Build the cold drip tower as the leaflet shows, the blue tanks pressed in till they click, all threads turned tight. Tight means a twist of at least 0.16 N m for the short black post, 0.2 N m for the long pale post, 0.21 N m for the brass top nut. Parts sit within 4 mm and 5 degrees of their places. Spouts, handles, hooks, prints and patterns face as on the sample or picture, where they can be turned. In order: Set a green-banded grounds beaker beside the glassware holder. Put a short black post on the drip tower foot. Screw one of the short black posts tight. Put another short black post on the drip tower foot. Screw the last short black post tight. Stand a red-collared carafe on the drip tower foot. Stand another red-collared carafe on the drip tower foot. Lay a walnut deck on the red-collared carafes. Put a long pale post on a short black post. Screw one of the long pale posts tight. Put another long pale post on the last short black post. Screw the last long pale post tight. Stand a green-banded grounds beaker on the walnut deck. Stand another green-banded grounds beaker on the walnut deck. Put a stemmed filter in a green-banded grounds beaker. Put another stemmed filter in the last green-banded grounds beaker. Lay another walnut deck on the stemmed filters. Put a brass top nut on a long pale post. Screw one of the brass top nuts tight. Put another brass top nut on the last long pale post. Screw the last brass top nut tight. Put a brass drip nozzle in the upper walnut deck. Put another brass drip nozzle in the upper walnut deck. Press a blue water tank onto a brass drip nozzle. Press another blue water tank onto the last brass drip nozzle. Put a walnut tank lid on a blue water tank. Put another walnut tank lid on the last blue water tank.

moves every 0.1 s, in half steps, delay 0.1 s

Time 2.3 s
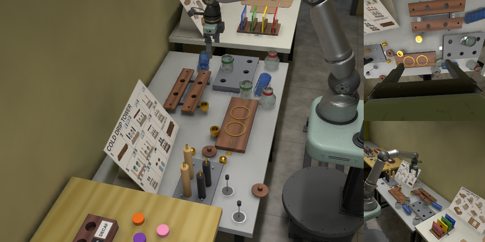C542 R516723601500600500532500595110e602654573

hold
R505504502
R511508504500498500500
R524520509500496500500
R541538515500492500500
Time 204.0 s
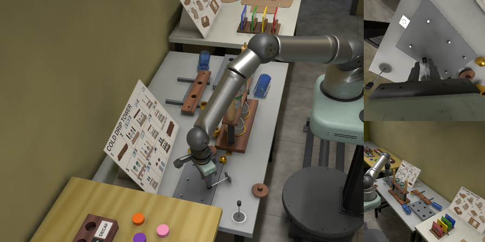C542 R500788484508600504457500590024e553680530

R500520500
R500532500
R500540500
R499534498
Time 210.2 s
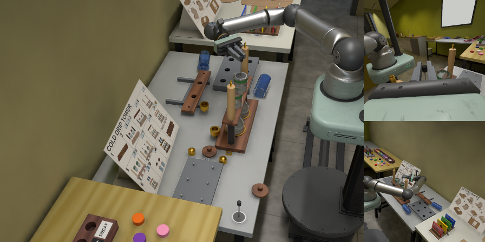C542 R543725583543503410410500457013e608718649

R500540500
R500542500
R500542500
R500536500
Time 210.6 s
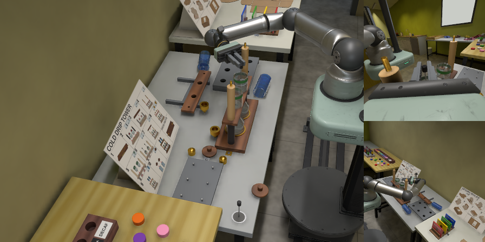C542 R543734583543503410410500457013e607723648

R500528500
R500522500e498518496
R500516500
hold
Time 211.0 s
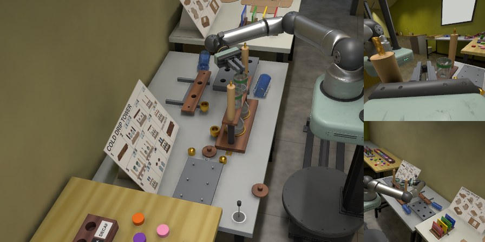C542 R543739583543503410410500457013e607726648

hold
R500502500500500500517
hold
hold
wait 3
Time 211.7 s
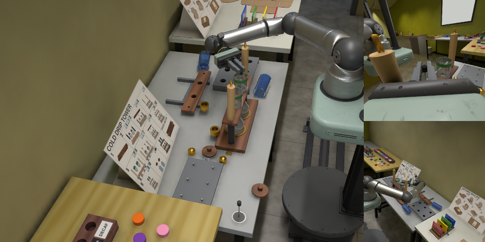C542 R543739583543503410410500457030e607727647

hold
hold
R499486498
R494472496
R477454488
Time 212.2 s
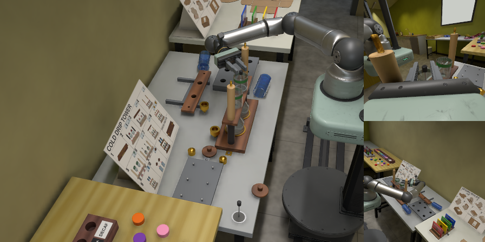C542 R543737583543503410410500457030e607725648

R461438475501500502500
R456434454508504503500
R458438433516508506500
R467446418522512510500
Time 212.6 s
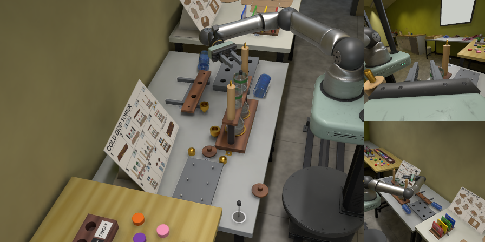C542 R535724575541508409409500459030e599714645

R476456410526516510500e489432494
R483462405531518511500e492424491
R487468403533518512500
R490476402533518510500
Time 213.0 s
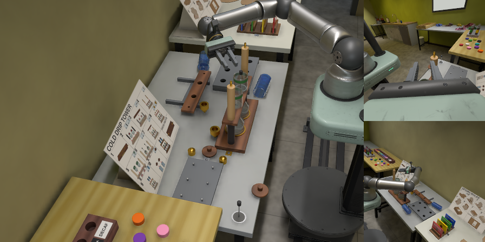C542 R530715555530531410405500469030e596697643

R493484403532518508500
R496496404532518508500
R497508401534518507500
R497520403533518505500
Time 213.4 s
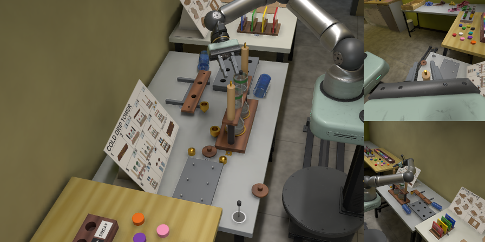C542 R529712534516554417402500482030e592675634

R497526403533518505506
R496532406535518505500
R497536408534518503500
R496542410533518501500
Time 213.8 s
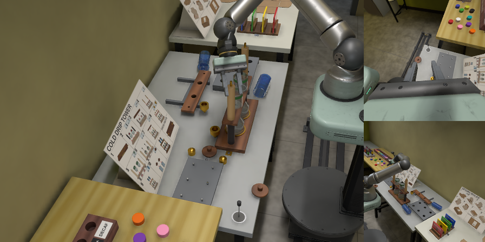C542 R528719512504574433400500495036e585653613

R495548413533518501500
R496554415534516498500
R497558418534516498500
R496562421534518498500e468482359
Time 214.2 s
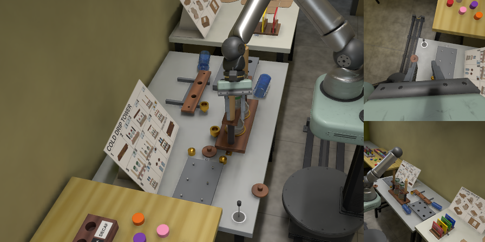C542 R527730493497588454400501507036e578641581

R496564421533518497500
R497568423533516495500
R499570422533516495500
R500572424534518494500
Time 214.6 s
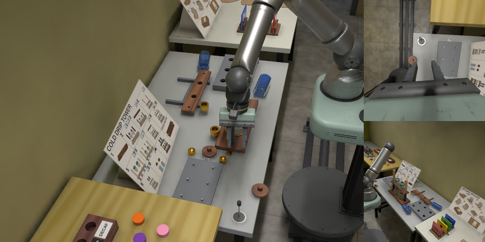C542 R526744475496597478402501520036e570645552

R501574426532516493500
R500576428524512494500
R500580435514508496500
R499576448506504498500
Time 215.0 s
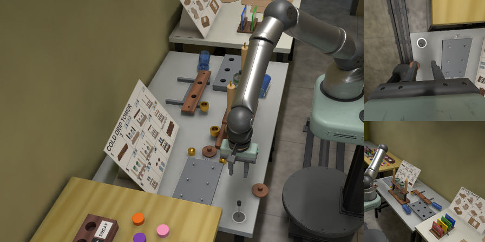C542 R526761459499600499405500531036e563661528

R500568465
R499552483
R499532494
R500514500
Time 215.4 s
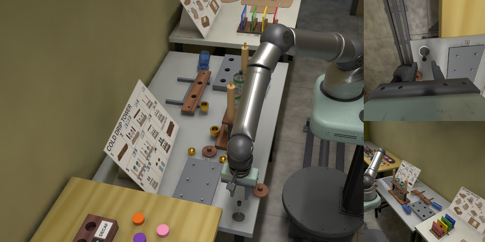C542 R526774453500600500405500532036e561669521

hold
R500500500
hold
R500502500
R500510500
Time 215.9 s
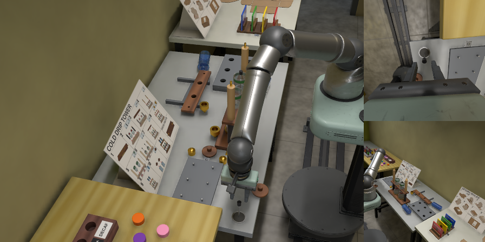C542 R526776453500600500405500532036e561669521

R500520500
R500530500
R500534500
R500530500
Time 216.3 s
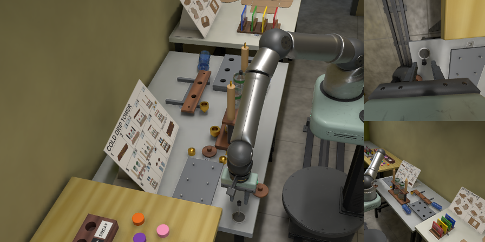C542 R526781453500600500405500532036e560673520

R500520500e493514499
R500510500e494510502
R500504500
hold
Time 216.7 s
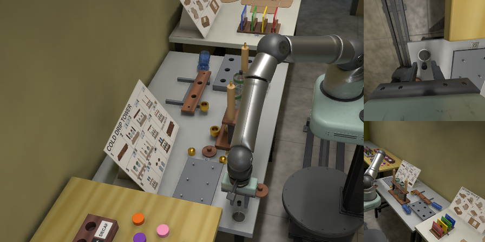C542 R526785453500600500405500532036e559675520

R500498500500500500464
hold
hold
hold
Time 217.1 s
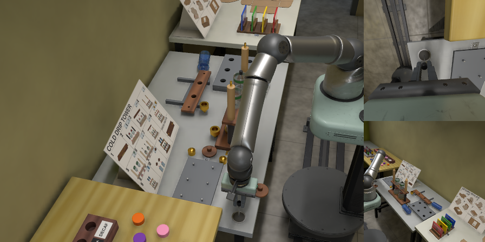C542 R526784453500600500405500532013e559675520

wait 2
R500488500
R503472501
R511454510
R522440525500502500500
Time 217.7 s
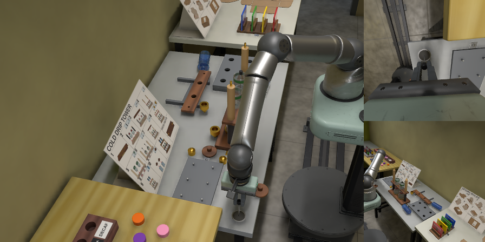C542 R526780453500600500405500532013e560670522

R536432543500506500500
R549434557502506499500
R556440565502504499500
R562444567500504500500
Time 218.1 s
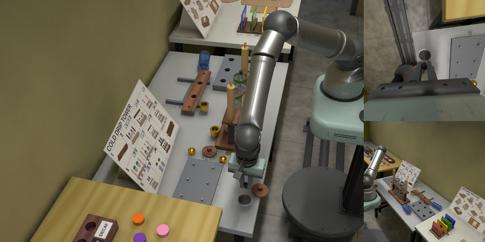C542 R535766463500600500406500535013e568653532

R563448571500506500500
R564452573501506497500
R560454574501504497500e556438559
R555452577500504500500e562440558
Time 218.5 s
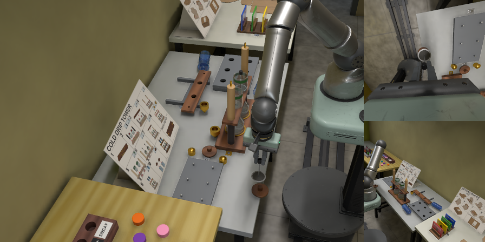C542 R549755479500600500408500539013e581637544

R548450582502506499500
R540450583501506497500
R526450587499506498500
R515446590500506500500
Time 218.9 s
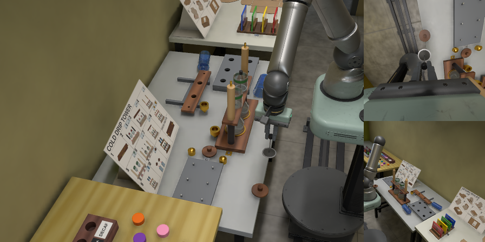C542 R559744497500600500410500543013e599624556

R502446591502504499500
R489448592501504497500
R476450591499506498500
R468450588500506500500
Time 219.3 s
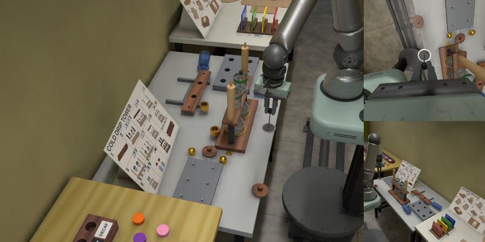C542 R558732518500600500411500546013e618618560

R458452584503504501500
R451454582502504499500
R449458583500506500500
R448462586501506502500
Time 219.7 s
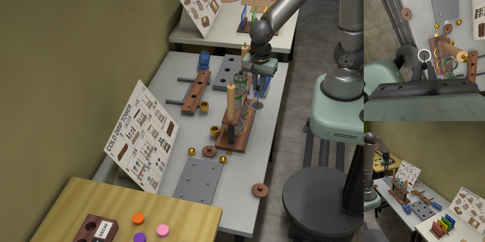C542 R548722536500600500413500550013e623617561

R447468584501506502500
R447478584500506500500
R458502568500506500500
R470524546
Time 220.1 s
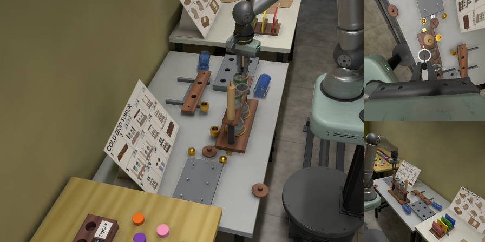C542 R537716555500600499416500554013e617618567

R484530524502502499500
R494526507
R501516497
hold
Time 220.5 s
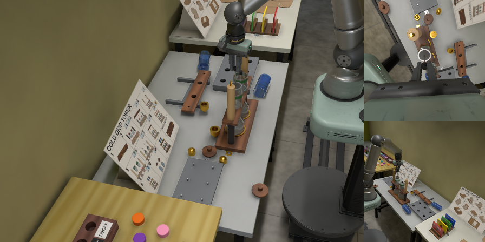C542 R534722559501600500416500555013e613620571

hold
hold
R500508500
R501516502
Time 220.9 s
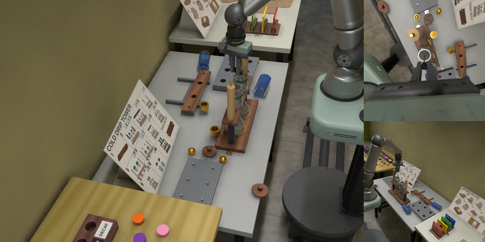C542 R534723559500600500416500555013e612620571

R499520503
R498520501
R500524500
R500528500
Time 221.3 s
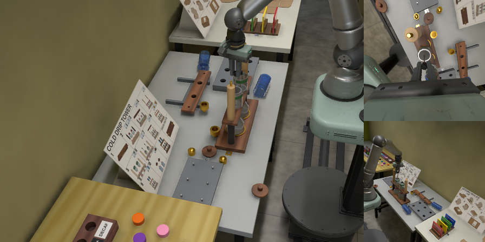C542 R534728559500600500416500555013e610621572

R500534500
R500540500
R500542500
R500542500
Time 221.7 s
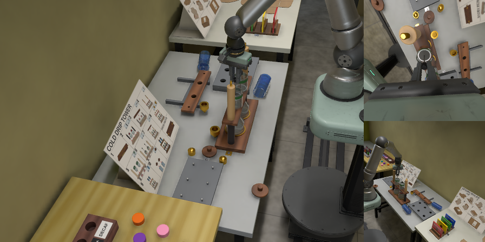C542 R534736559500600500416500555013e605623575

R500538500
R500530500
R500522500
R502516499
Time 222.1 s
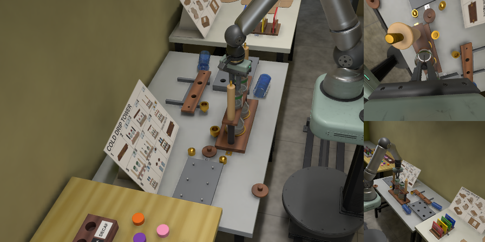C542 R534743559500600500416500555013e600625576

hold
hold
R500502500
hold
R500502500500502500517
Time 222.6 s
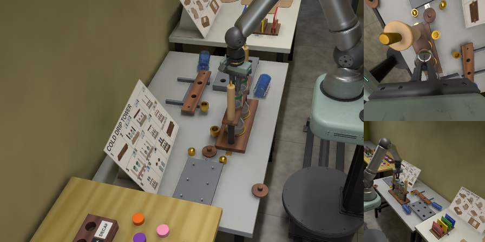C542 R534744559500600500416500555013e600626577

hold
hold
hold
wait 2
R500488500
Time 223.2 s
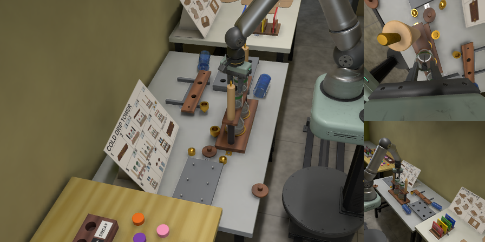C542 R534744559500600500417500555030e600626576

R499474503500498500500
R491456515500496500500e526492504
R483448531500494500500e524494511
R469468559500492500500
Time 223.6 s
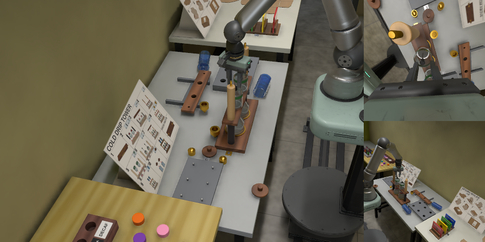C542 R532736563500600500415500553030e604624577

R458498579500490500500
R453522588500490500500
R456536584500492500540
R457544582500494500540
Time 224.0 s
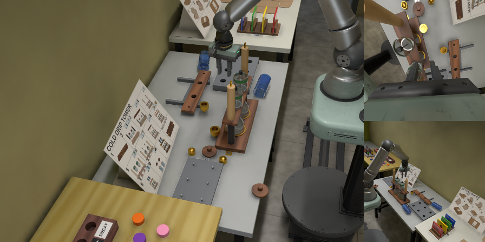C542 R523739581500600500412500547048e598630587

R457548582501494502530
R458550579501494502500
R458552579501494502500
R458552579500494500500
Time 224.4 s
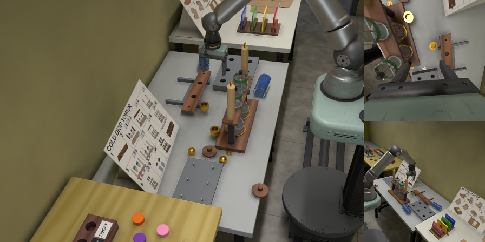C542 R513750599500600500410500543078e588640599

R460552578500494500500
R458556575501494502500
R460560574501494502500
R463566570501494502500
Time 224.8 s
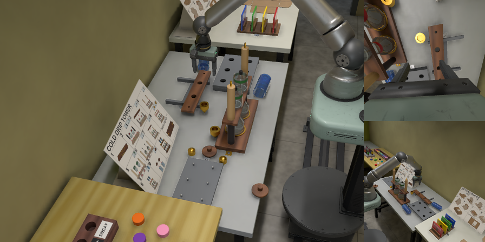C542 R504762616500600499408500538078e580655608

R465572565503494501500
R470578557502494499500
R474580546500494500500
R483576531501494502500
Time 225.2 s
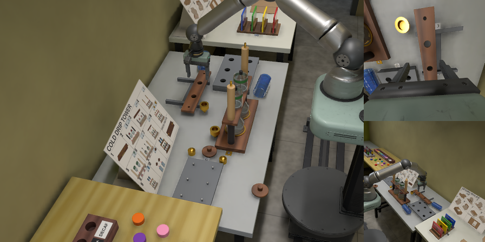C542 R498779629501600500406501534078e572672615

R489566516501496502500
R495548504
R499530503
R500512500
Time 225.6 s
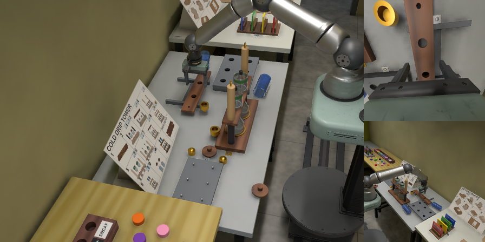C542 R496790631500600500405500532078e569680617

hold
R500500500500498500500
hold
R500500500500500500500
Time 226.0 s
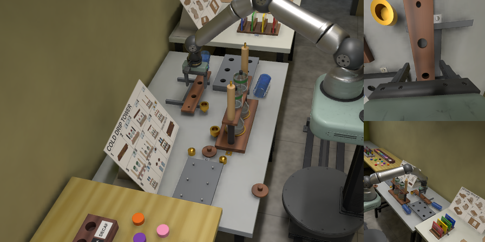C542 R496791631500600500405500531078e569680617

R502502499
R502510499
R500518500
R498528501
R500534500
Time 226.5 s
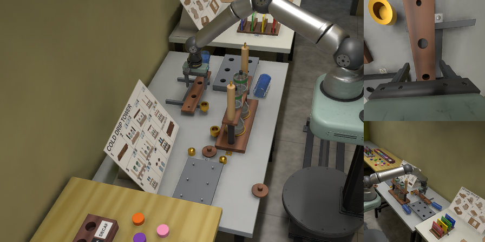C542 R496794631500600500405500532078e568683617

R500530500
R500520500
R500510500
hold
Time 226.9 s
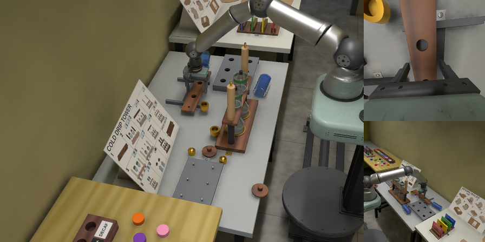C542 R496800631500600500405500532078e567686617

hold
R500500500500500500460
R500500500500500500460
R500500500500500500460
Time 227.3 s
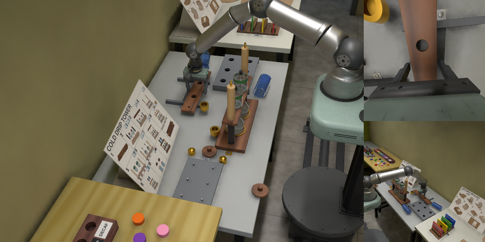C542 R496800631500600500405500532061e567686617

R500500500500500500490
R500500500500500500490
R500500500500500500490
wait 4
R500488500
R500472500
R502448499
